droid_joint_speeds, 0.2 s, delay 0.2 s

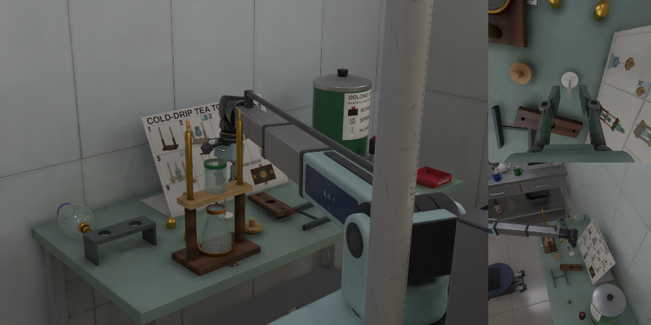R joints 21 88 220 220 8 -94 59, 880 -291 95, -3 17 -99, 98 18 0, 34. Torso joints 684. Base. Camera -512 799 791, 72 -60 -33, -64 -77 0

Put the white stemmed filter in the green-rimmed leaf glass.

[0.00, 0.00, 0.000, 0.000, 0.00, 0.00, 0.00, 0.68, 0.000, 0.000, 0.000, 0.00]
